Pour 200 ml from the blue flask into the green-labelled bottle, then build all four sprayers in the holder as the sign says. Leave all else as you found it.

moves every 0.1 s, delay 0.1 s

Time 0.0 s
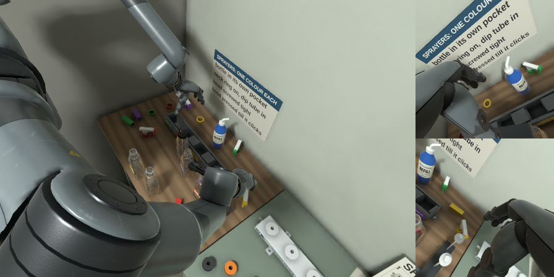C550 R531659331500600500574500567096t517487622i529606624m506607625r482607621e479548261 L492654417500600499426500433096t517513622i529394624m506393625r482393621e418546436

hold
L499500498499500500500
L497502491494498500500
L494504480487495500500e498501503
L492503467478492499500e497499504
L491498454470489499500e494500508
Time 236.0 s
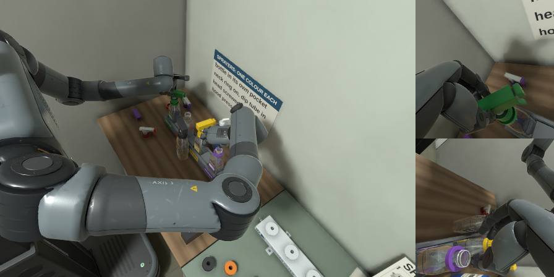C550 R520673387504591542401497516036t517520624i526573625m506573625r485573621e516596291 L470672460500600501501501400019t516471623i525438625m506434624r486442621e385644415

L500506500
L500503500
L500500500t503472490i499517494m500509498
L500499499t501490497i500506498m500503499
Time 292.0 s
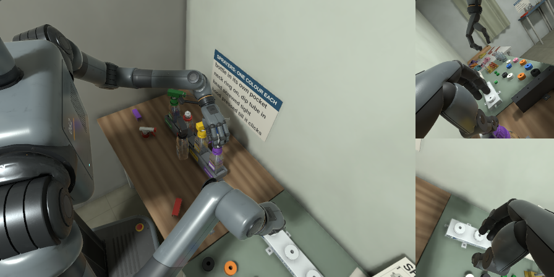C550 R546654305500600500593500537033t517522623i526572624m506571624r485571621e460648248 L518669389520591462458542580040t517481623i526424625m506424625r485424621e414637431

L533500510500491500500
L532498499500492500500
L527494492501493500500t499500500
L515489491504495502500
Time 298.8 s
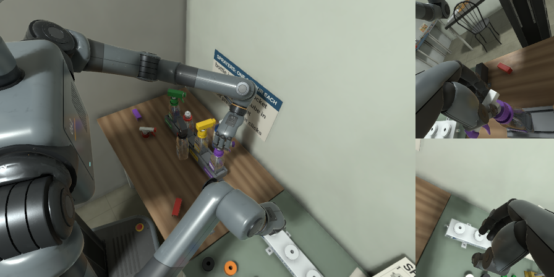C550 R547654305500600500593500537033t517522623i526572624m506571624r485571621e460648248 L526672389500600499546500589011t524465622i525433625m506441623r487444620e454617423

hold
Lt493475489i499520493m500501500r500499500
L499499499501497500500t496489496i500509498r500501500
L499499499501489500500t500501500i500499500m500499500
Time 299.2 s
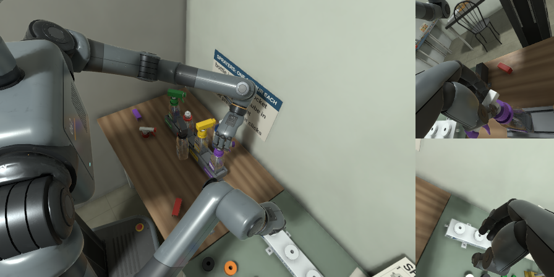C550 R547654305500600500593500537033t517522623i526572624m506571624r485571621e460648248 L526672389500600499546500589011t523465622i525433625m506441623r486441621e454617423

L498500500500485500500t500501500r500500499
L499500500500483500500t500501500i500497500m500498500r500498500
L500500500500482500500t500501500i500497500m500498500r500497500
L500499500500483500500t500503500i500497500m500496500r500496500
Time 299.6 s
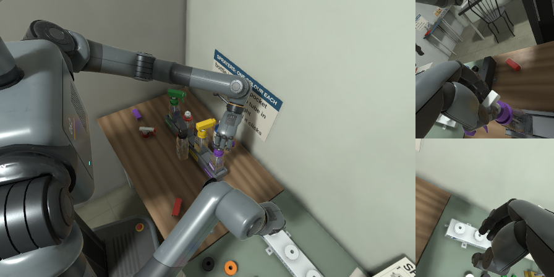C550 R546654305500600500593500537033t517522623i526572624m506571624r485571621e460648248 L525672389500600500527500596015t524467622i525431625m506439623r486442620e449620426

L500500500500489500500i500499500
Li500501500m500498500
Li500502500
Lt498502500i500502500m500499500r500497500
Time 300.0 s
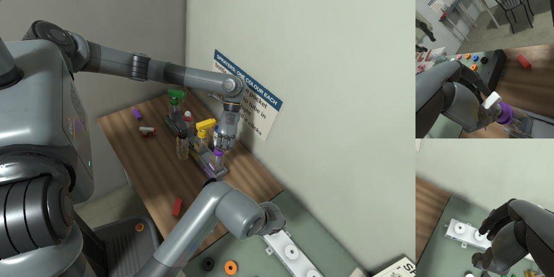C550 R546654305500600500593500537033t517522623i526572624m506571624r485571621e460648248 L525672389500600500510500599021t523470622i526429625m506436623r486438620e445622428

L500499500t496503501i500502500m500498501r500494501
L500492500t495504501m500497501
L500482500t496505501i500499500m500496501r500495500
L499479501t497508501i501494500m500492501r499493500
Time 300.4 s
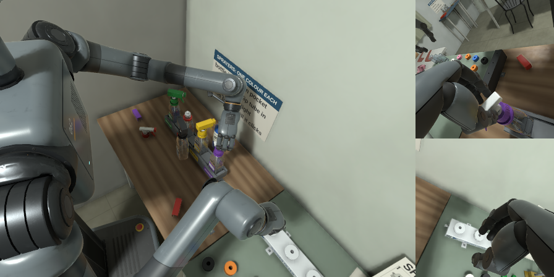C550 R546654305500600500593500537033t517522623i526572624m506571624r485571621e460648248 L525671389500600500510500599023t520473623i525432625m506434624r486433621e445622429

L497482503t498506500
L498488503t499504500
Li500499500
hold
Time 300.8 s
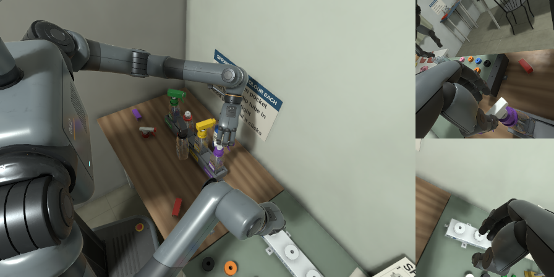C550 R546654305500600500593500537033t517522623i526572624m506571624r485571621e460648248 L525663389501600500510500599037t517480624i526426625m506426625r485426621e445620430

hold
hold
B498500506
B494500518
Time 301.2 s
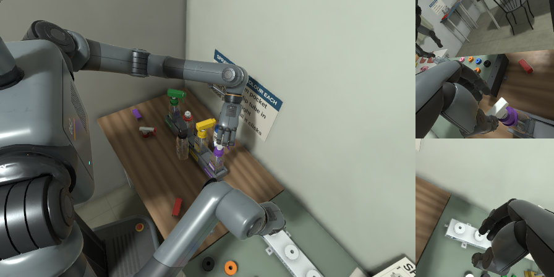C550 R546654305500600500593500537033t517522623i526572624m506571624r485571621e460648248 L525663389500600500510500599038t517480624i526426625m506426625r485426621e445620430

L499500500500499500500 B489500535
R498499501 L497499501 B484499551
R497498502 B481499563
L497499502 B478498571
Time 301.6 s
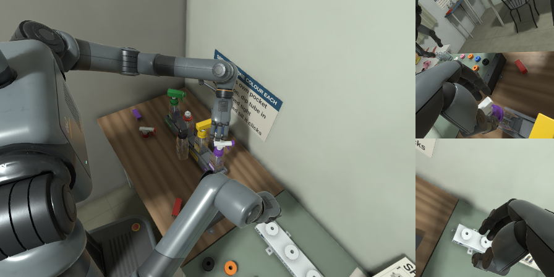C550 R544655315500600500589500545033t517522623i526572624m506571624r485571621e462648251 L516663397500600500501500600038t517480624i526426625m506426625r485426621e432620432

R499499501 B476498575
B475498577
B477498573
B479498566
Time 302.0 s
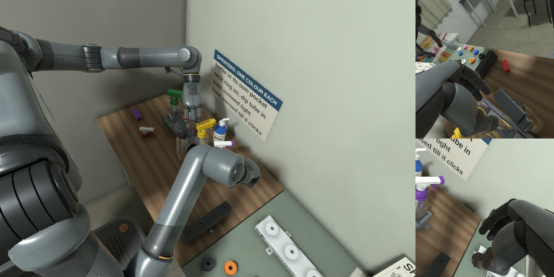C550 R533654341500600500578500563033t517522623i526572624m506571624r485571621e468648260 L488663415500600500480500598038t517480624i526426625m506426625r485426621e399620431

B481498557
B485499544
B490499529
R502501499 L503500499 B495499514
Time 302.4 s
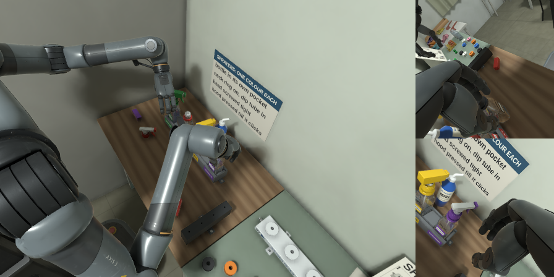C550 R520654359500600500566500575033t517522623i526572624m506571624r485571621e471648269 L463663424500600500463500593038t517480624i526426625m506426625r485426621e373620424

R503501498
L503501500
hold
hold
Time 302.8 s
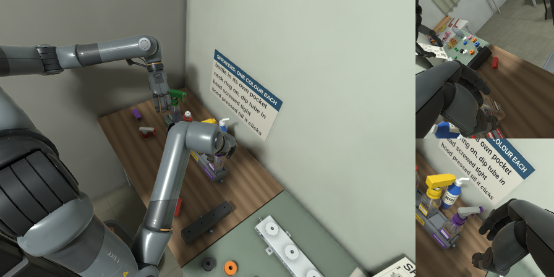C550 R519654361500600500564500577033t517522623i526572624m506571624r485571621e471648270 L460663425500600500461500592038t517480624i526426625m506426625r485426621e370620423

hold
hold
hold
hold
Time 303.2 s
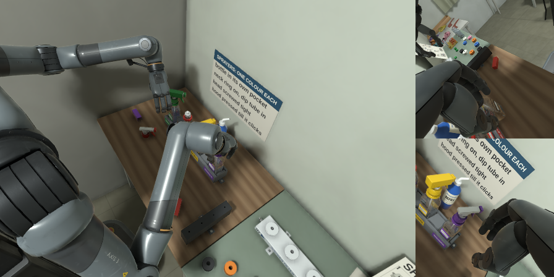C550 R519654361500600500564500577033t517522623i526572624m506571624r485571621e471648269 L460663425500600500461500592038t517480624i526426625m506426625r485426621e370620423

L494510504500504500500t500496500i500504500m500504500r500504500 B500500500
L485520508500508500500t500490498i500506499m500503499
L477531512500513500500t500498500i500502500m500502500r500502500
L473538515500516500500t501492498i500505499m500503499r500501500
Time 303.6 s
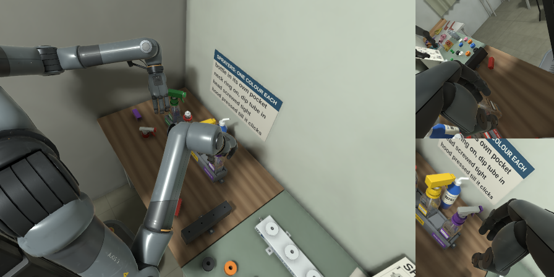C550 R519654361500600500564500577033t517522623i526572624m506571624r485571621e471648269 L457668426500600500467500594031t517476623i526429625m506429624r485429621e370620423

L471543516500518500500t502483496i499510498m500506499
L471544516500518501500t500498500i500502500m500501500
L474543515500518501500t499508502i500496501
L476543513501517500500m500497501
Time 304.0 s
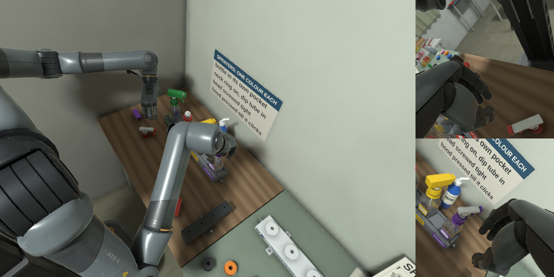C550 R519654361500600500564500577033t517522623i526572624m506571624r485571621e471648270 L445685433500600499491501600013t518464621i525437623m506433624r485430621e369623421

L485537508501512500500
L493528503501506500500
L499514501
L500505500
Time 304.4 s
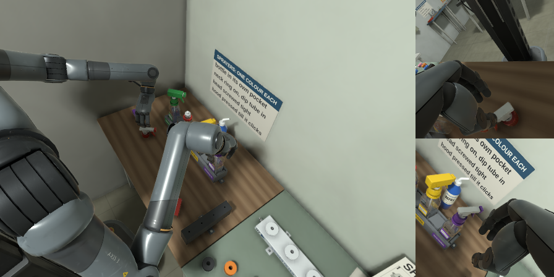C550 R519654361500600500564500577033t517522623i526572624m506571624r485571621e471648270 L438701437500600500510500600029t517476624i526431625m506430624r485430621e374625419

L500500500500500500500
hold
L500500500
L500506500
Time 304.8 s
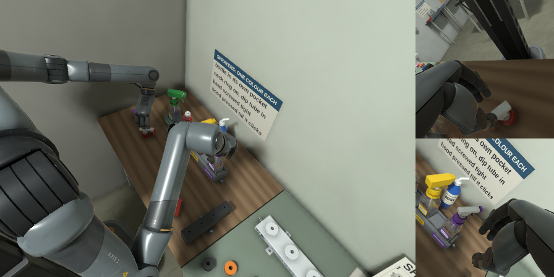C550 R519654361500600500564500577033t517522623i526572624m506571624r485571621e471648269 L438702437500600500510500600029t517476624i526431625m506430625r485430621e375625418

L500513499
L499518499
L499520500t500498500i500502500m500503500r500503500
L500518500t500495500m500501500
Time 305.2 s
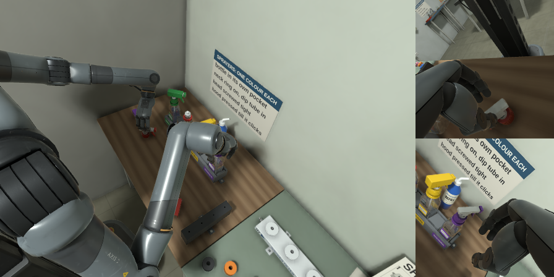C550 R519654361500600500564500577033t517522623i526572624m506571624r485571621e471648269 L438707437500600500510500600029t517476624i526431625m506430625r485430621e377626417

L500514500t501488498i500506499m500503499
L500508500t500497500i500502500m500501500
Lt500503500i500499500
hold
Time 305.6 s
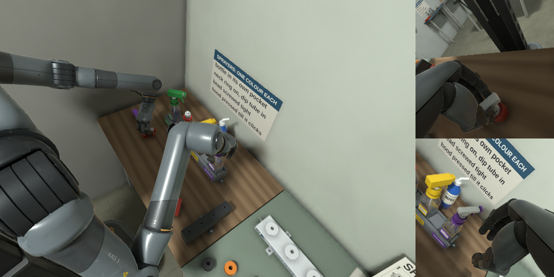C550 R519654361500600500564500577033t517522623i526572624m506571624r485571621e471648269 L438713437500600499510501600018t517468623i525435624m506433624r486433621e382627414

Lt500499500i500502500m500502500r500503500
Lt500496500i500504500m500505500r500505500
Li500504500
Lt500496500i500505500m500505500r500505500
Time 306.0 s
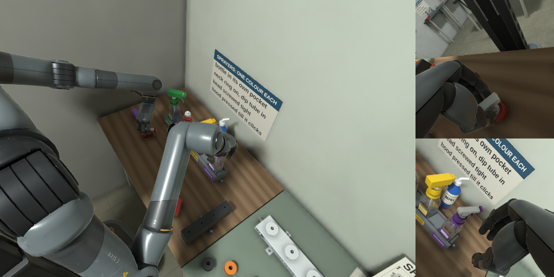C550 R519654361500600500564500577033t517522623i526572624m506571624r485571621e471648269 L438713437500600500510500600019t517470623i525435625m506435624r486435621e382627414

Lt500499500i500505500m500505500r500505500
Lt500501500i500501500m500501500r500505500
Lt501492498i500503499m500501499
Lt502482494i499507497m500502498
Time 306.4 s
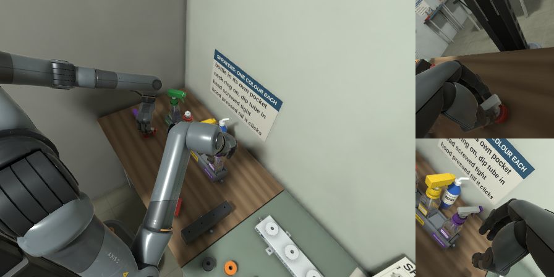C550 R519654361500600500564500577033t517522623i526572624m506571624r485571621e471648269 L438713437500600500510500600015t517471624i525438625m506439625r486441621e382627414

Lt502476492i499511496m500505498r500502499
Lt502479493m500505498r500503499
Li499513496m500506498
hold
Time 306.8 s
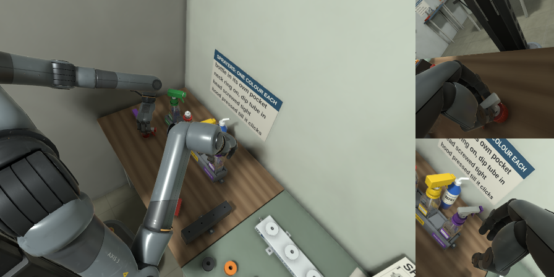C550 R519654361500600500564500577033t517522623i526572624m506571624r485571621e471648270 L438713437500600500510500600012t517467623i525438625m506439624r486441621e382627414

Lt501480493
L500498500
L500489500500499500500
L500479500500497500500
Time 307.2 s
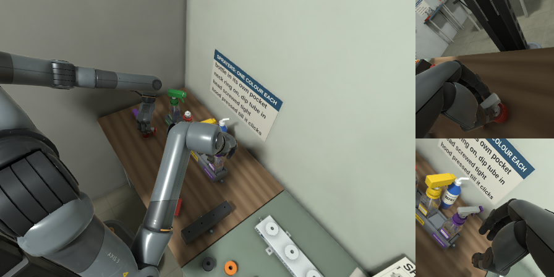C550 R519654361500600500564500577033t517522623i526572624m506571624r485571621e471648270 L438713437500600500510500600012t517467623i525438625m506439624r486441621e382627414

L500476500500491500500e476497511
L500477500500484500500
L501477500499481500500
L503477500499481500500
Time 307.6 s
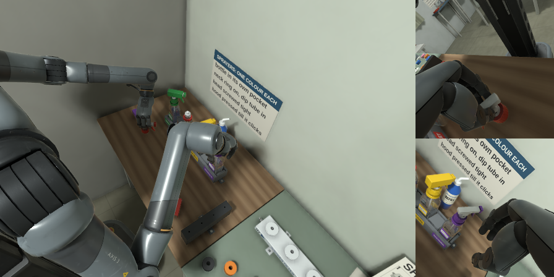C550 R519654361500600500564500577033t517522623i526572624m506571624r485571621e471648269 L438704437500600500496500600012t517467623i525438625m506439624r486441621e372626418

L504477500500481500500
L505478499500481500500
L506478499499481499500
L507479500499481499500
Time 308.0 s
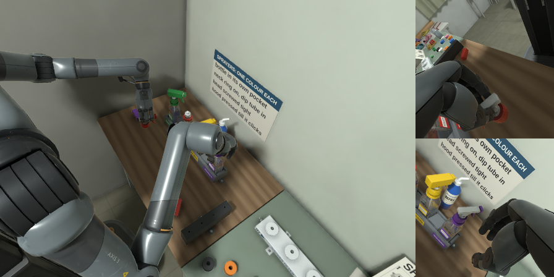C550 R519654361500600500564500577033t517522623i526572624m506571624r485571621e471648270 L440694437499600500468500595012t517467623i525438625m506439624r486441621e361626420

L508479500500480500500
L509479500500480500500
L511480500500481500500
L512481500500481500500
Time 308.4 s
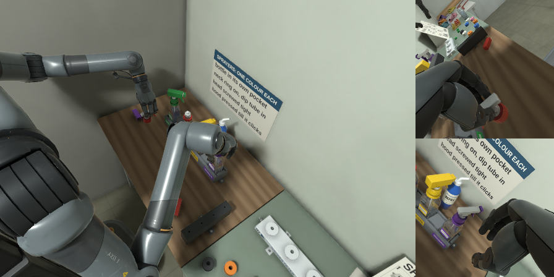C550 R519654361500600500564500577033t517522623i526572624m506571624r485571621e471648270 L443685437500600500442500581012t517467623i525438625m506439624r486441621e354627420

L514482499500481500500
L515483499500481500500
L516483500500481500500
L516484500500481500500
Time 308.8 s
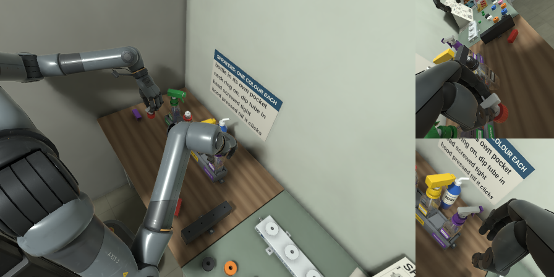C550 R519654361500600500564500577033t517522623i526572624m506571624r485571621e471648270 L449677437500600500421500562012t517467623i525438625m506439624r486441621e352627420

L517485499500481499500
L518487499500481499500
L519488499500481500500m500505498r500504498
L520488499500481500500
